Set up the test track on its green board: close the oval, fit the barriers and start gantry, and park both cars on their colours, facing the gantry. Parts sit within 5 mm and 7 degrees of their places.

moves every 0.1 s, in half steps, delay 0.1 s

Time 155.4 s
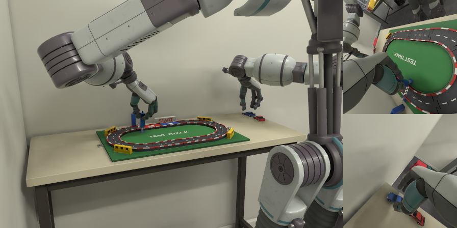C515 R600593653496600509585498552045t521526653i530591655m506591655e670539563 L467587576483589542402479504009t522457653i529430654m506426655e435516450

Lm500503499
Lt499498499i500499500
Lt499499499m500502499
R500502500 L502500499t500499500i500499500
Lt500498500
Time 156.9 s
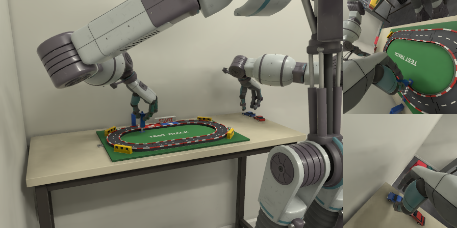C515 R600594653496600509585499552045t521526653i530591655m506591655e670539563 L467587576482590540402481500011t522458654i529427654m505426655e435516449

L500500500499492498500
L500500500499492498500
L498500501499492496500
L498500501499492496500
L500500500499494498500
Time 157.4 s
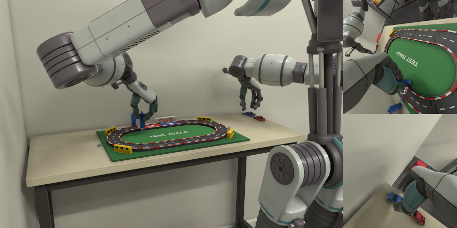C515 R600594653496600509585499552045t521526653i530591655m506591655e670539563 L467587576482591538402483493011t522458654i529427654m505426655e435516449

L500502500500496500500
L500506500500498500500
L500508500500492500500
L502510499500488500500
L502508499500496500500
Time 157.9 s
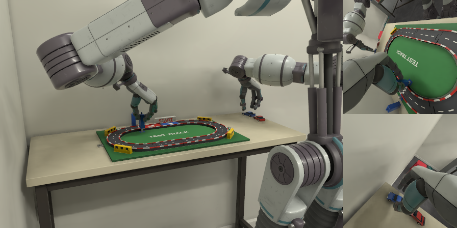C515 R600594653496600509585499552045t521526653i530591655m506591655e670539563 L467588576480591537402483487011t522458654i529427654m505426655e435517448

L499506498500510500500
L496504500500522500500
L496506500500526500500
L496504500500524500500
L496504500500518500500t499496499i500501500
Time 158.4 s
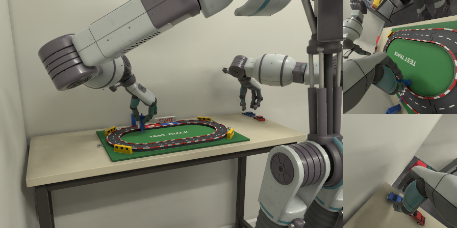C515 R600594653497600509585498552045t521526653i530591655m506591655e670539563 L467589575486591540401483503011t522458653i529427654m505426654e436517450

L498506501500512500500t500490497i500505499m501504499
L500508500t501484495i500509497m501506498
L500510500498498501500t501482494i500510497m501508497
L500510500498494501500
L501508502t500485495i500505498m501509496
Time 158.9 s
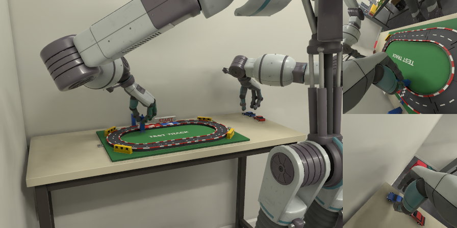C515 R600594653496600509585499552045t521526653i530591655m506591655e670539563 L467590575487591540402483506004t522454653i530433653m506426655e436518451

Lt500486496m501508497
Lt500488496i500502499m500507497
Lt500489496
Lt500490497i500501500
Lm501508497
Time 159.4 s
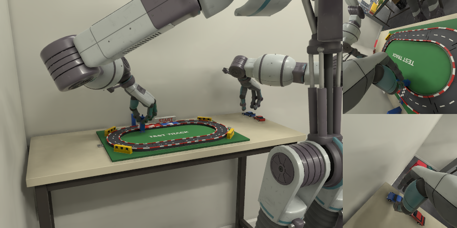C515 R600594653496600509585499552045t521526653i530591655m506591655e670539563 L467591575487591540402483506005t522454653i530433653m505425655e436518451

hold
Lt500495499m501504499
L498502501t500499500i500500499m499500500
Lt500500499i500499500m500499500
Lt500500499
Lt500501500i500498501m500499500
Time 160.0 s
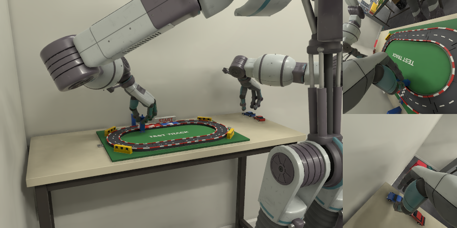C515 R600594653496600509585498552045t521526653i530591655m506591655e670539563 L466591575487591540402483506008t522456652i530432653m505423655e436518451

Lt500501500i500498500
Lt500506500i500494500m500495499
Lt499510500i500488501m500491499
L500490500t499509501i500489502m501493500
L502472499i500493501m501498500
L500452500499498498500i500497500
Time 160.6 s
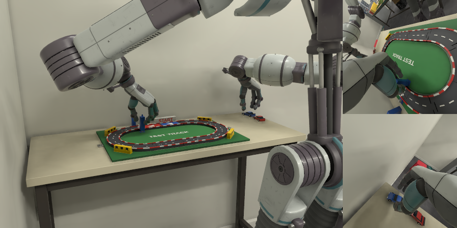C515 R600594653496600509585498552045t521526653i530591655m506591655e670539563 L466588575486591540402483505028t521466653i530419654m506415655e436517451

L498444501497496497500i500498500m500502500
L494452502491488493500m500501500
L491472505482478485500
R500502500 L489490506476472481500
L488498507474468482500e500498523
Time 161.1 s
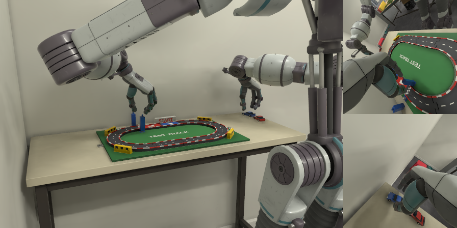C515 R600594653496600509585498552045t521526653i530591655m506591655e670539563 L465579576490596528401492493029t521467653i530418654m506417654e435515453

L485496506475466484500
L485496506473466485500
L487496505474470486500
L491498505477474489500
L493506503483480494500
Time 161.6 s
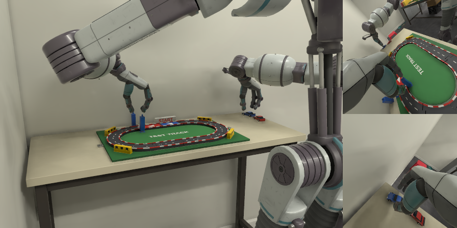C515 R600594653497600509585498552045t521526653i530591655m506591655e670540563 L462578576498600504406499467029t521467653i530418654m506417654e435515459

L496512501490488497500
L498518501496494500500
L500524500
L500526500
L500526500
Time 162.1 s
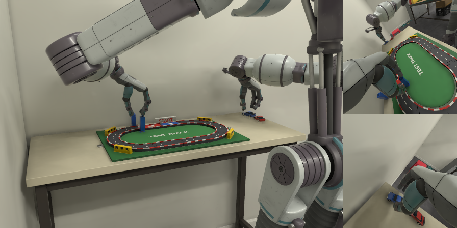C515 R600594653496600509585498552045t521526653i530591655m506591655e670540563 L462583576499600499408499462029t521467653i530418654m506417654e437516461

L500524500
L499528498
L499528498
Li499499501
Li499497502m500498501
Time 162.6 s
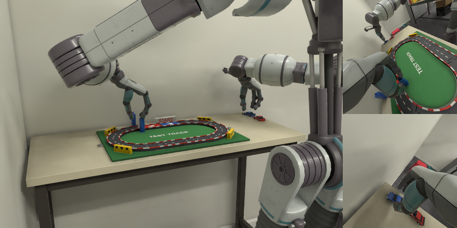C515 R600594652496600509585499552045t521526653i530591655m506591655e670540563 L462586576500600500408500462027t521467653i530419654m506419654e438518461

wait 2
Li500495502m500497502
hold
L497520499i501494501m500497501
Li501494501
Li501493501
L497524499
L497528499i501493502
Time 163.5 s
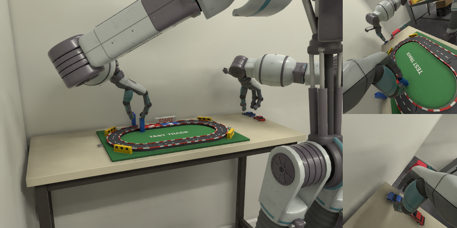C515 R600594652496600509585499552045t521526653i530591655m506591655e670540563 L462586576501600500408500462028t521467653i530419654m506417654e437518461

Lm499498502
Li500492502
hold
hold
Li501491502
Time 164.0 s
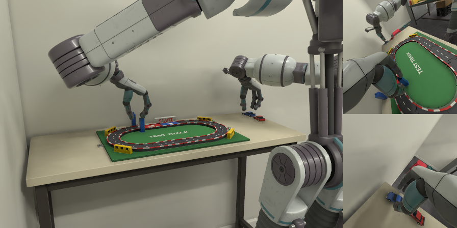C515 R600594652496600509585499552045t521526653i530591655m506591655e670540563 L462586576501600500408501462028t521467653i530419654m506417654e438518461

hold
Li501490502m500497502
hold
hold
L499534498i501490502
L499536498i501489502
L499538498
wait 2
Li501488503
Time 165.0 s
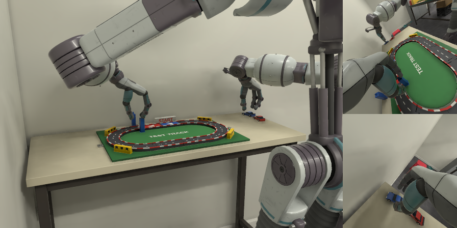C515 R600594652496600509585499552045t521526653i530591655m506591655e670540563 L462586576501600501408502462028t521467653i530419654m506417654e438518460

Li501487503m499497503
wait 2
L497518499i501486503
L498498501
L496468512500504506500
L494442524510510509500t500501500i500502500m500497502e492472512
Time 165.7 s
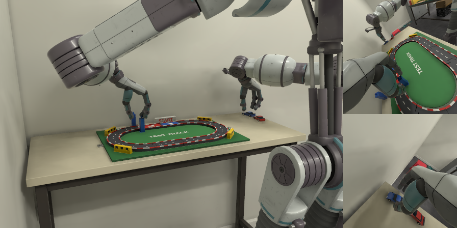C515 R600594653497600508585498552045t521526653i530591655m506591655e670540563 L461584577500600500407500462036t521467653i531406657m505415657e437518461

L489444540519518512500t500504500i499506498m500497499e496476523
L488474549524524512500i499507498m501499498
L487504556525528514500
L483504564526528518500
L480504565527526520500
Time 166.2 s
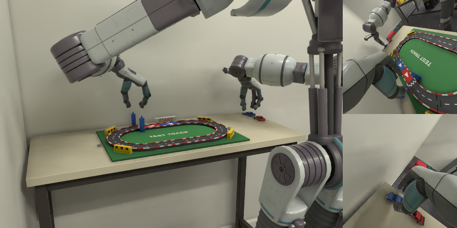C515 R600593653496600509585498552045t521526653i530591655m506591655e670539563 L457575591490597522402494482037t521470653i530413655m506414655e438515468

L484512561526526518500
L487522552524522519500
L491530544519518516500
L493540526511512511500
L496540512504506505500
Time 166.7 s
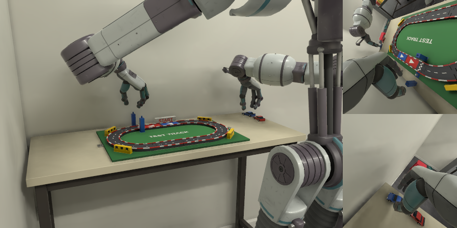C515 R600593653496600509585498552045t521526653i530591655m506591655e670539563 L454580604483590541402483498037t521470653i530413655m506414655e442518476

L498528501
hold
hold
hold
L502506499500500500500
